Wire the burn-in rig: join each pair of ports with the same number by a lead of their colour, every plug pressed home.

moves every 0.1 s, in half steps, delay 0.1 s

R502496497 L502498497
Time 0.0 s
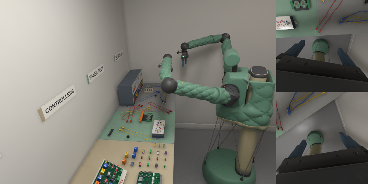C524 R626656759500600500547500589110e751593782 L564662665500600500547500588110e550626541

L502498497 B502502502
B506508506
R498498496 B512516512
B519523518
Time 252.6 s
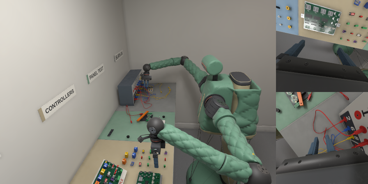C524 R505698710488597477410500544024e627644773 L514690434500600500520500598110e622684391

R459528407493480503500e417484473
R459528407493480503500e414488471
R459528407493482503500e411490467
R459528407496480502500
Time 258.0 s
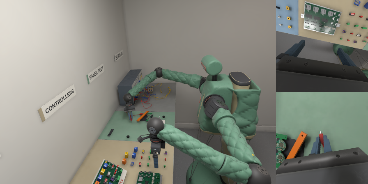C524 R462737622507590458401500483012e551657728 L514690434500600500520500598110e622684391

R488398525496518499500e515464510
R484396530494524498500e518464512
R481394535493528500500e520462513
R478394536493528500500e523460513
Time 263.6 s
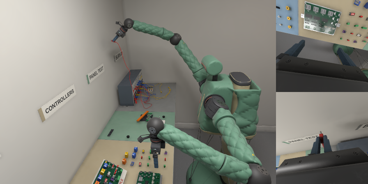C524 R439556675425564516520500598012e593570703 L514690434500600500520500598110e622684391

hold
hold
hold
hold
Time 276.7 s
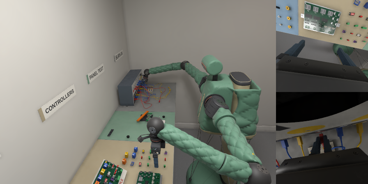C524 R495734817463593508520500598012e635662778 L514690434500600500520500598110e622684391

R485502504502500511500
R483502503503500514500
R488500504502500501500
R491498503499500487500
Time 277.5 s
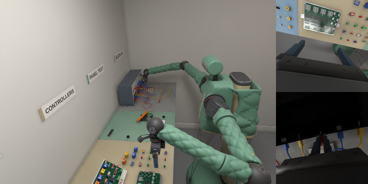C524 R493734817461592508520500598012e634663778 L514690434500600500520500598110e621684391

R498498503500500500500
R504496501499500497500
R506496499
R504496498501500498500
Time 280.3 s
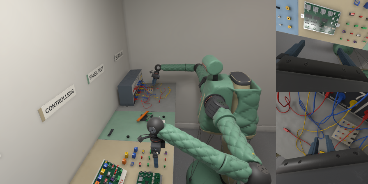C524 R533717775467592477441499581024e677675779 L514690434500600500520500598110e621684391

R522516396497460501500
R523516395497460501500
R523516395497460501500
R523516395497462501500
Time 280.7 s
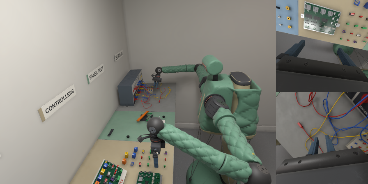C524 R537721752475591467420500560024e677676778 L514690434500600500520500598110e621684391

R521516398500462500500
R522516399500462500500
R522518399497462501500
R521526408497466501500
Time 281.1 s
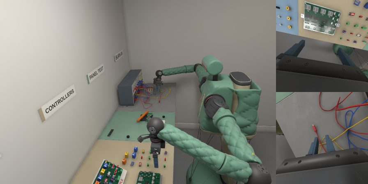C524 R541725731485591461407500536024e673674779 L514690434500600500520500598110e621684391

R519536426498470499500e466484504 Le493498500
R514546451498480499500
R507550476499490502500
R506540492
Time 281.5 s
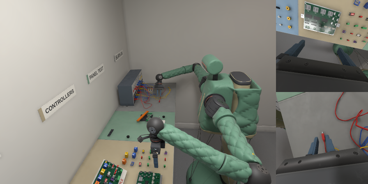C524 R544734720491591459402500522024e669673779 L513690434500600500520500598110e621684391

R503524499
R502510501
hold
hold
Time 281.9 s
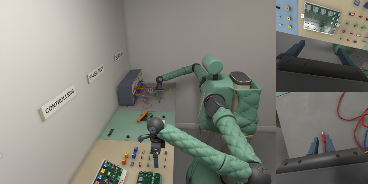C524 R544738719491591459402500521024e669673780 L514690434500600500520500598110e621684391

hold
hold
hold
R502498504
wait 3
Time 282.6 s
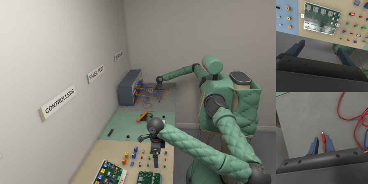C524 R544738720491591459402500521024e669673779 L514690434500600500520500598110e621684391

R500512500500502500500
R500524500500504500500
R502530501500506500500
R502530501
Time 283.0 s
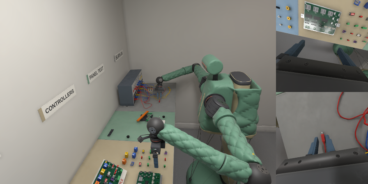C524 R544741720490591459403500523024e668674780 L514690434500600500520500598110e621684391

R502528501500502500500
R502524501
R502518501
R502512501
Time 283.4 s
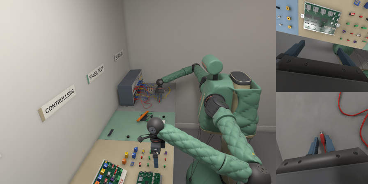C524 R544747720489591459403500525024e668674780 L514690434500600500520500598110e621684391

R502506501
R502502501
hold
R501500498500500500476
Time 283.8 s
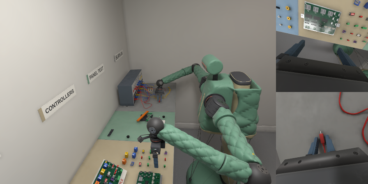C524 R543749720489591459403500525024e667674780 L514690434500600500520500598110e621684391

hold
R502498501
hold
hold
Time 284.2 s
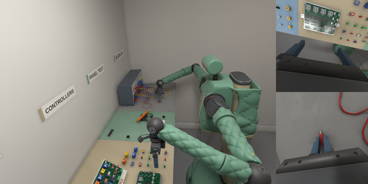C524 R543749720490591459403500525012e667674780 L514690434500600500520500598110e621684391

hold
R503482499
R502462501
R502434504500502500500
R503416507500504500500
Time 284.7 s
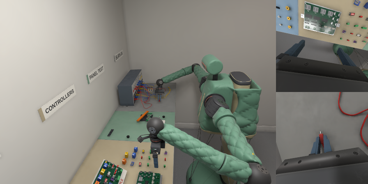C524 R543744720489591459403500525012e669674779 L514690434500600500520500598110e621684391

R502404516500510500500
R499402523500514500500
R498400535500520500500
R500400543498524499500
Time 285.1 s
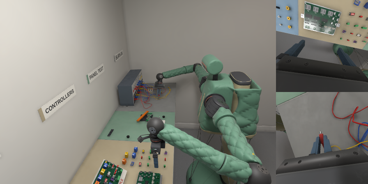C524 R543724724486591461406500533012e673673779 L514690434500600500520500598110e621684391

R499400548498528499500
R498398549500528500500
R498398549500528500500
R498398549500530500500
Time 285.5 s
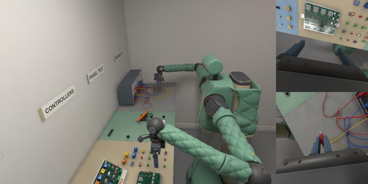C524 R543703734479591464414500551012e677673778 L514690434500600500520500598110e621684391

R498402549500528500500
R498400549502528501500
R500400550502528501500
R498398549500530500500
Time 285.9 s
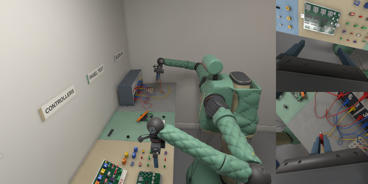C524 R542682744471591469427500568012e676671779 L514690434500600500520500598110e621684391

R493404539500532500500
R484406528500534500500
R468434493500534500500e457466503 Le493498500
R451462458500534500500e448460501
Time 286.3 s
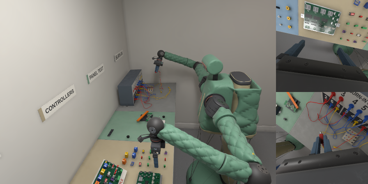C524 R539662752465591476445500583012e670667779 L514690434500600500520500598110e621684391

R440486428502534501500e441458501
R437504414502532501500e435462500
R438512413500530500500e432458497
R437518414499530502500
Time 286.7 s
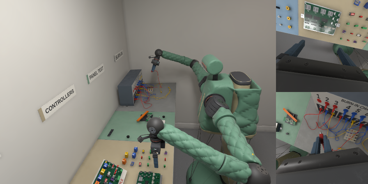C524 R526661737460591486467500594012e657658779 L513690434500600500520500598110e621685391

R438528424499530502500
R436544435499530502500
R436560452500530500500
R438576467500532500500
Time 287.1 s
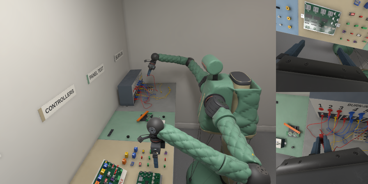C524 R512669721458591495489500599012e642652778 L514690434500600500520500598110e621685391

R442582482499530502500e439492490
R445584489499528502500e442492490
R448580494502524501500
R452574496502520501500
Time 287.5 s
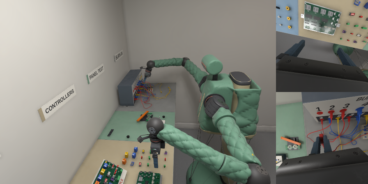C524 R499687717458591504510500599012e630651776 L514690434500600500520500598110e621685391

R457564500499514502500
R460556502499510502500
R467544506
R471536507500502500500
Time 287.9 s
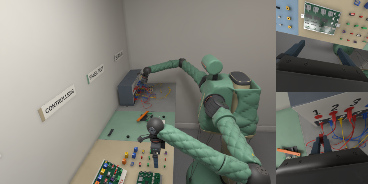C524 R489700717459591509520500598012e622653774 L513690434500600500520500598110e621685391

R479526505
R486516503e480494494
Re486494495
R501498503
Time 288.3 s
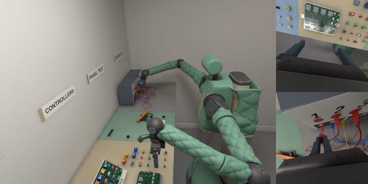C524 R484706718459591509520500598012e619653773 L514690434500600500520500598110e622685391

hold
hold
R492500504
R481504507
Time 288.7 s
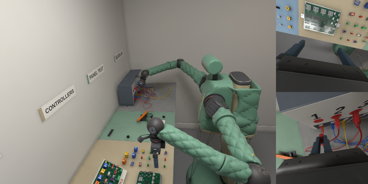C524 R484706718459591509520500598012e618653773 L514690434500600500520500598110e622685391

R471506507
R470508509
R477506509
R487502505
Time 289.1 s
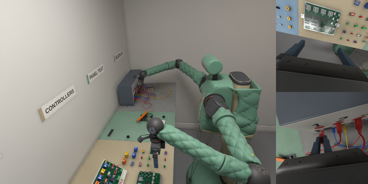C524 R477708719459591509520500598012e613653772 L513690434500600500520500598110e621685391

R492498504
R493498503
R492498504
R492498504
